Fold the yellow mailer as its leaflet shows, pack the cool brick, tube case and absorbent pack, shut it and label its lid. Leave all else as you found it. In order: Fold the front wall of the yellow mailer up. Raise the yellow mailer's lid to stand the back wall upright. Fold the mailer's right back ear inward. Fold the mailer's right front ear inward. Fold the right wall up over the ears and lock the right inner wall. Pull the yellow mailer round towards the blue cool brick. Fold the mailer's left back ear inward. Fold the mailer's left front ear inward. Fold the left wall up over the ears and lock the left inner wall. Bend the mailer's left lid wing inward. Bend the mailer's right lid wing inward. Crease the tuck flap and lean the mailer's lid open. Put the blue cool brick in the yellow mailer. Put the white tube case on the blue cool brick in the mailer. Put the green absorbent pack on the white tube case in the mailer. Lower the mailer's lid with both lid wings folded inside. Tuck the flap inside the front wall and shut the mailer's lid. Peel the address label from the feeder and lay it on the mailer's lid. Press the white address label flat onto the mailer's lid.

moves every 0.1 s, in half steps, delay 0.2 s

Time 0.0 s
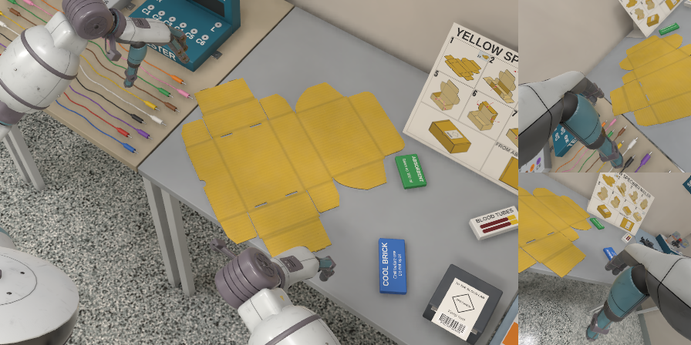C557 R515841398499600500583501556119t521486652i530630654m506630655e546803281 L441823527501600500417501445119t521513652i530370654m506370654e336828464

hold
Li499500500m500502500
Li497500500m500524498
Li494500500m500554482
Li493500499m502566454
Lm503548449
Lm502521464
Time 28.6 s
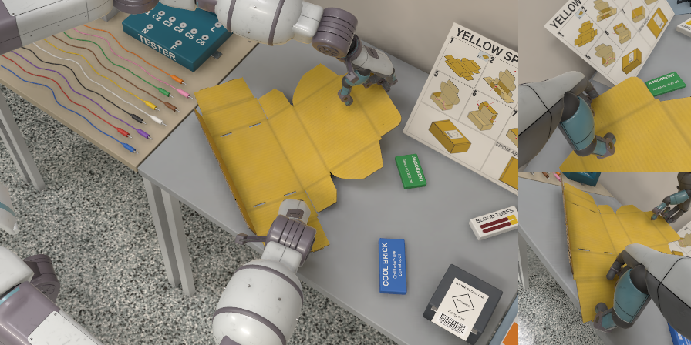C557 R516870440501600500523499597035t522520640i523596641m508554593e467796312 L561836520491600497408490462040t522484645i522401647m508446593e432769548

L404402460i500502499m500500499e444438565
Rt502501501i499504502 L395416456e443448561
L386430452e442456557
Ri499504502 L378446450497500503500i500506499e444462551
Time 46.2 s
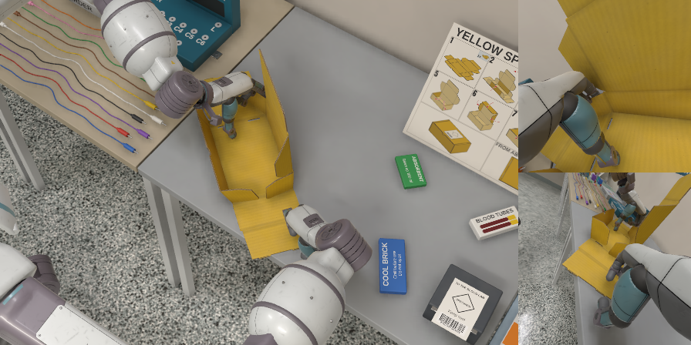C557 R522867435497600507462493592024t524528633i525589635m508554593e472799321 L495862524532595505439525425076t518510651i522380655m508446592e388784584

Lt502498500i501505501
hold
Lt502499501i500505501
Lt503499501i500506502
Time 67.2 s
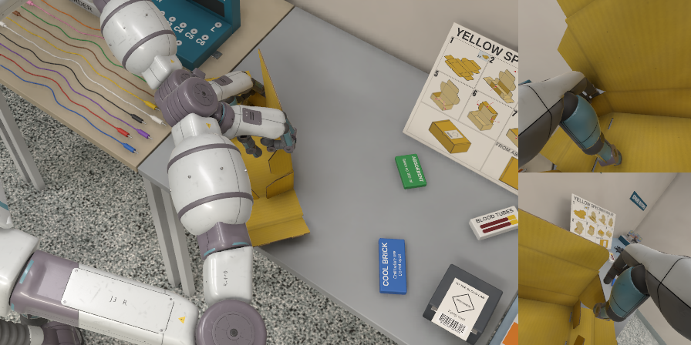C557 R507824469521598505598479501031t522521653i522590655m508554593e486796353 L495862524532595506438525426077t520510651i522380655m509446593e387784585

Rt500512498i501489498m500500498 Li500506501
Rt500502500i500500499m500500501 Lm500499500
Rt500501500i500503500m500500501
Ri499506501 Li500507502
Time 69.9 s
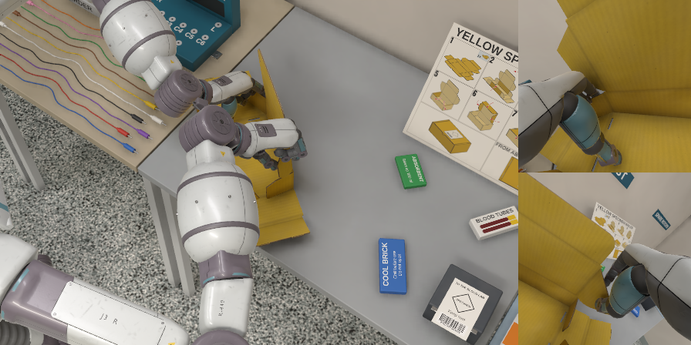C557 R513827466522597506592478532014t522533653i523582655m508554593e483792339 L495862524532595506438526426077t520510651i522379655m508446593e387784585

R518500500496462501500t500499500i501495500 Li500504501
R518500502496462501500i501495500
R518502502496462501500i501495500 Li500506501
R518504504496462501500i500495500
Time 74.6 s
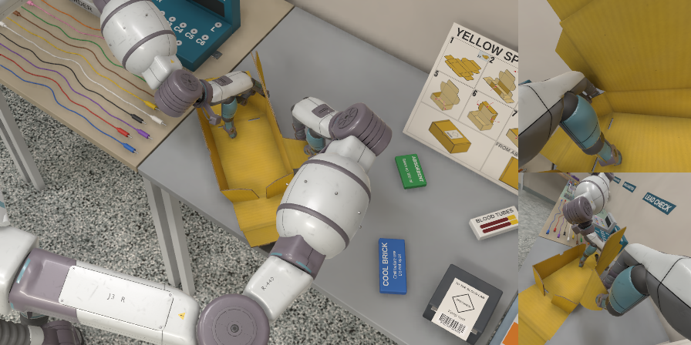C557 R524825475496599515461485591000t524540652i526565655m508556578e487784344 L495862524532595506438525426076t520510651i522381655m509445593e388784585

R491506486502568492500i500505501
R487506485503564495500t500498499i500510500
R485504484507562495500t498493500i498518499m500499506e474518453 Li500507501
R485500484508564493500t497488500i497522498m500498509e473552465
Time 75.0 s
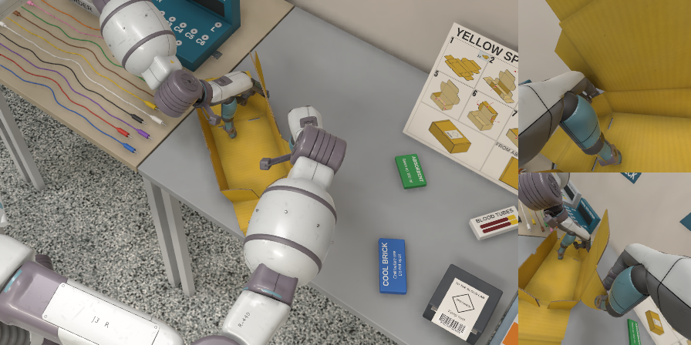C557 R522825471508599514506485599003t525537653i526563655m508556578e481779329 L495862524532595506438525426076t520509651i522380655m509446594e387784585

R485500482508568493500t497487501i496518500m500498509e480554481 Li500507502m500499500
R488486479508566493500t498488501i497513501m500500508 L509534498505510495500i500505501
R488472471508558493500t499489501i498509501m500501506 L516536493500524498500i501507502
R489476450506548510500t499489500i499509500m500500503 L516536493500526498500i501508501
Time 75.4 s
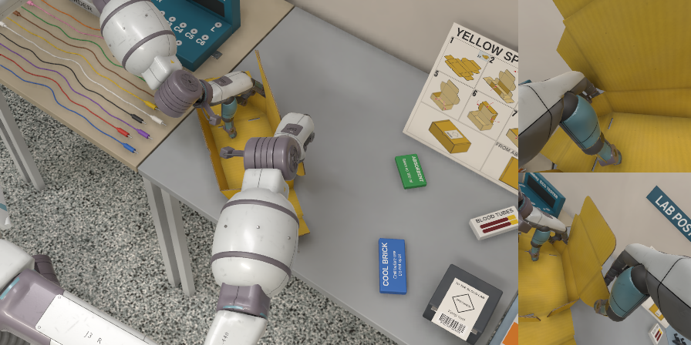C557 R519825467518598513548480586026t522525653i523587654m508553588e477787324 L495862524532595506438525426077t520510651i522380655m509446593e387784585

R490498426506538530500t500489500i500510500m500501502 L511534496i501508502e498506500
R486534405506528546500t500491500i500509500 Lt501498500
R478562395508520549500t500495500 Li502509502
R466584396509514543500t500499500e428490408
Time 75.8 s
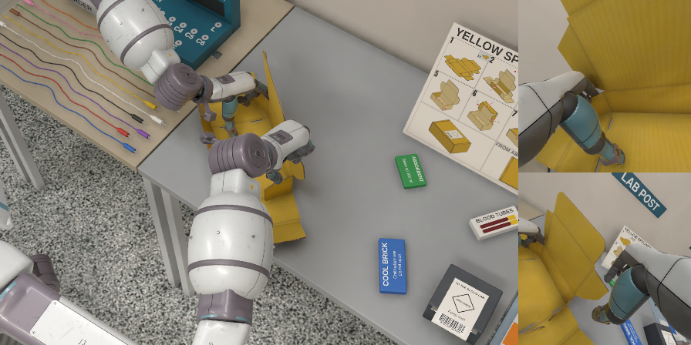C557 R515822456510599512574484566045t521511653i522599655m509554592e472786315 L497862523533595500429525434079t526511651i521378654m509445593e384782586

R457592408510512531500t500501500e425490412 Lm499500500
R459582425508510520500t500502500
R467572444505506513500t500503500 Li501510503
R485542468505504507500t500503500
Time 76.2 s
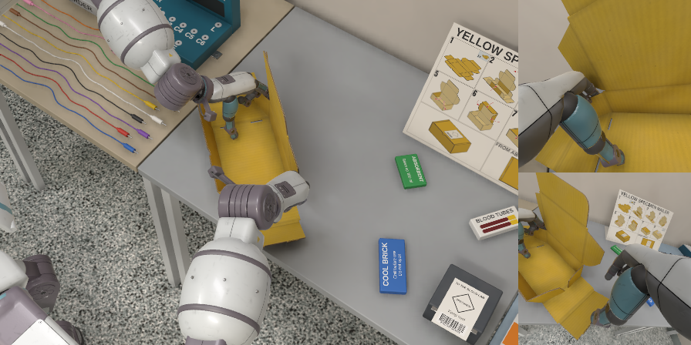C557 R506837436486597518582501557050t521509653i522603655m509555593e458785298 L497862523533594500429524434079t525512651i522379655m508446593e384782586

R497522487t500503500 Lt500498500i501510502
R502506500500500502500 Lm500499501
Lt499497501i501510502
Lm501499502
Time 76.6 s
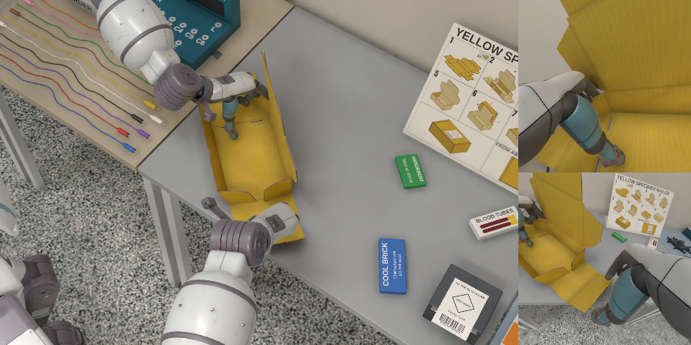C557 R502844430483596522583503555047t521512653i522603655m509555593e453784294 L497862523533594500429525434079t526512651i522379655m508446592e384782586

R506504501
Lt499497501
Lt499497500
Lm500498501
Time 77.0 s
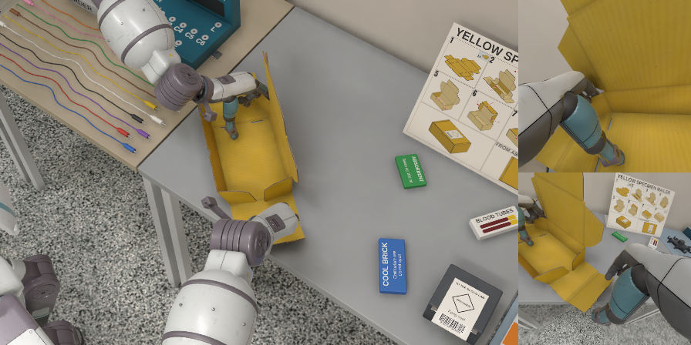C557 R502844430482596521583503555046t521512653i522603655m509555593e454784294 L497862523533594500429524434078t525511651i522378655m509446593e385782586

Lt498497500
Lt499497501
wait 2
Lt499497500m500499502
Lt498497500
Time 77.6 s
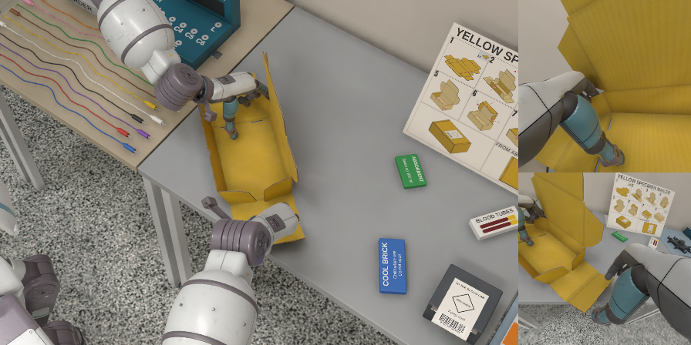C557 R502844430482596521583503555046t521512653i522603655m509555593e454784294 L497862523533594499429524434079t525511651i522378655m509446593e385782586

hold
Li502510502m499498502
hold
hold
Lm500499501
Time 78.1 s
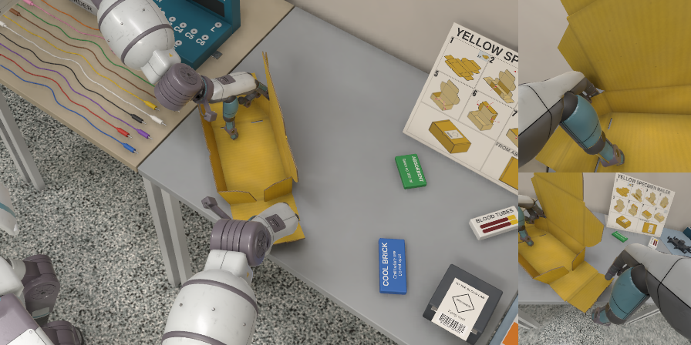C557 R502844430482596521583503555046t521512653i522603655m509555593e454784294 L497862523533595499429524434079t525511651i522378655m508446593e384782586

Li500510502
Lt497497500
hold
Lm500499500
hold
Lt497497501
Lt496497501
Lm500500501
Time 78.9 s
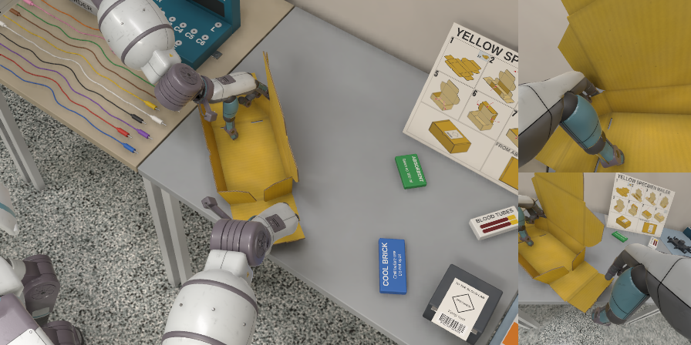C557 R502844430482596521583503555046t521512653i522603655m509555593e454784294 L497862523533595499429524434079t525511651i522379655m508445593e385782586

hold
Lt496497500
hold
Li501510502
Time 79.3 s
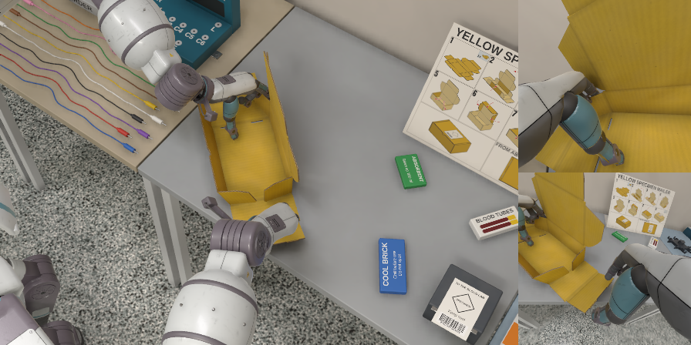C557 R502844430482596521583503555046t521512653i522603655m509555593e454784294 L497862523533595499429524434078t524511651i522379655m509446593e385782586

hold
Lt495497500
hold
Li501510502
hold
Lt495497500
hold
Lt494497500
Lm499499500
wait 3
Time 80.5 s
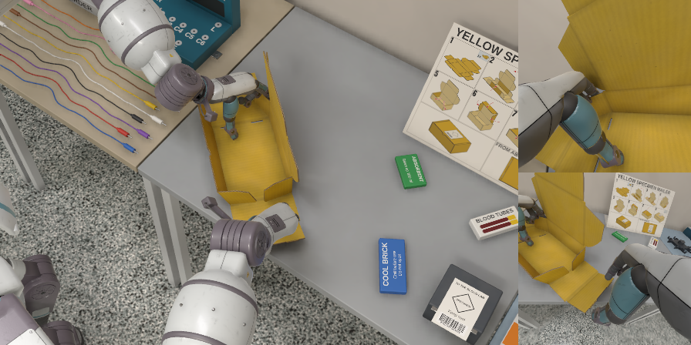C557 R502844430482596521583503555046t521512653i522603655m509555593e454784294 L497862523533595499429524433078t524512651i522379655m508446592e385782586

Lt493496501i500510503
hold
Lt493496500i500510502m500499502
hold
Li501510502m501499502
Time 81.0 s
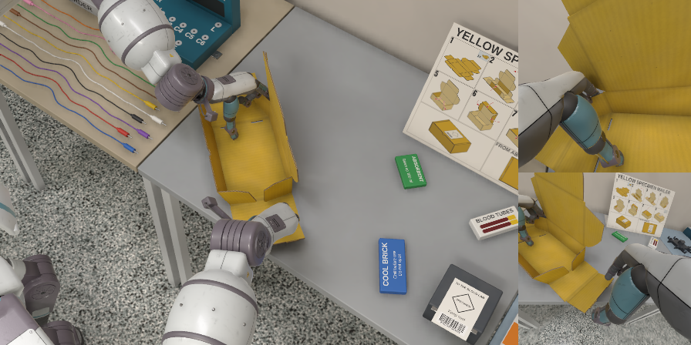C557 R502844430482596521583503555046t521512653i522603655m509555593e454784294 L497862523533594500430525433081t523512651i521375654m508446592e385782586

hold
Lt493497500i502508502
hold
hold
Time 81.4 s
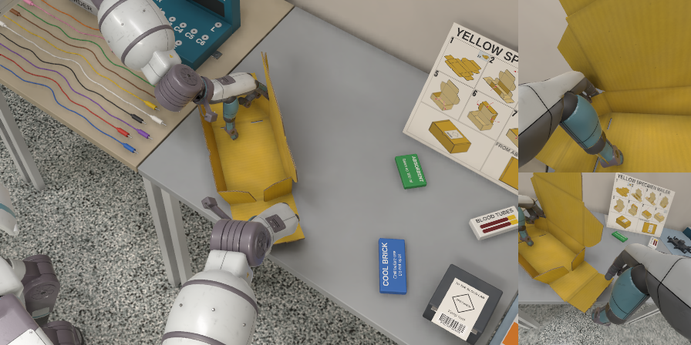C557 R502844430482596521583503555046t521512653i522603655m509555593e454784294 L497862523533594499430524433079t523511651i521378654m509446593e385782586

Lt492496500i502509502
hold
Li502509502
Li503509502
Li503510502
Li503510503m499499501
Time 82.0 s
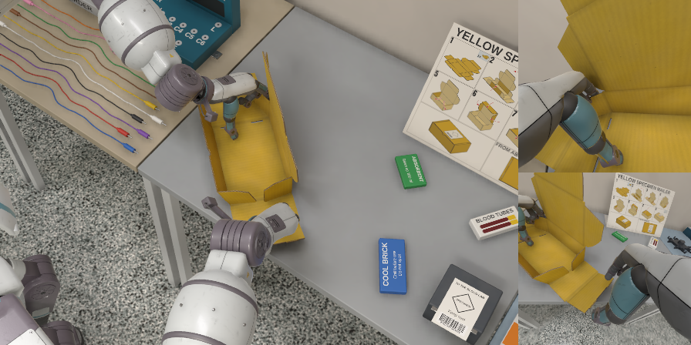C557 R502844430482596521583503555046t521512653i522603655m509555593e454784294 L497862523533595499430524433078t523511651i521378655m509446593e385782586

Lt491496500i502509502
hold
Lt491496500
hold
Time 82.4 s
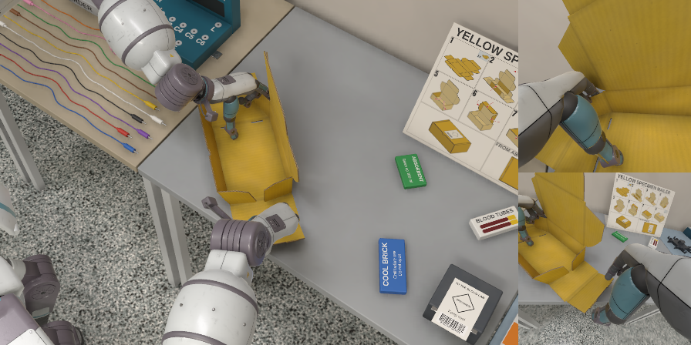C557 R502844430482596521583503555046t521512653i522603655m509555593e454784294 L497862523533594499430524433079t523511651i523378655m508446593e385782586

Li501510503
Lt491496500
Lt490496500i500510502m500499501
hold
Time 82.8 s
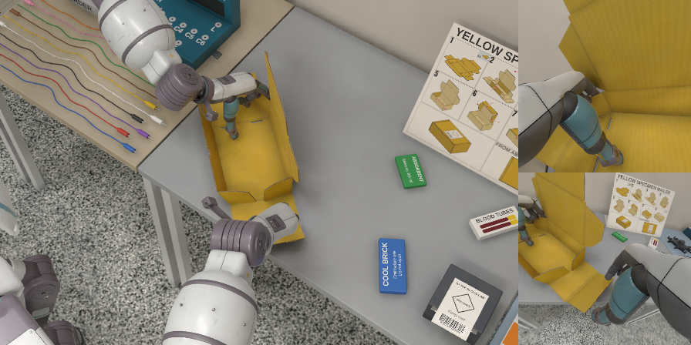C557 R502844430482596521583503555046t521512653i522603655m509555593e454784294 L497862523533594499430524433080t523511651i523376654m508446593e385782586

hold
hold
Lm500498501
hold
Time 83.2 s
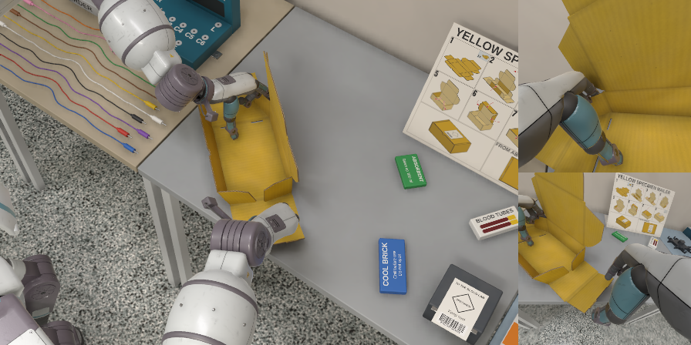C557 R502844430482596521583503555046t521512653i522603655m509555593e454784294 L497862523533595499430524432078t522511651i522378655m508446593e385782586

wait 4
R488520479500506508500 L504534499506514501500m500499502
R471542457500514516500 L507536497506520501500
R460568448502518519500 L506534499
R462584459502518517500 L502534498504510501500i502511503m500500501
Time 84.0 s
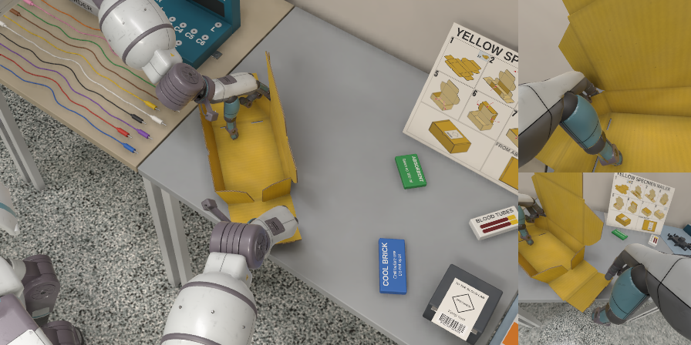C557 R499848426478595522585507552046t521513653i522603655m509555593e450783291 L498862522532595498427523436079t521511651i521377654m508445593e384781587

R477584483499512512500
R493572503
R501542513 Lt494496500
hold
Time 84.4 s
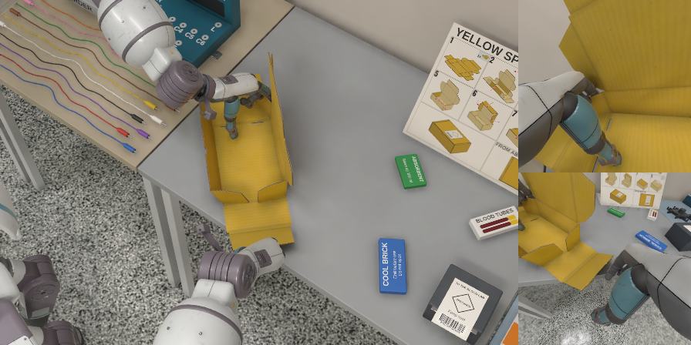C557 R493863421472593525589515544046t521513653i522603655m509555593e447786288 L498862522532595497425523438079t520511651i522376654m508446593e384781587

Lt495496500
R504502501
hold
Lt496497500
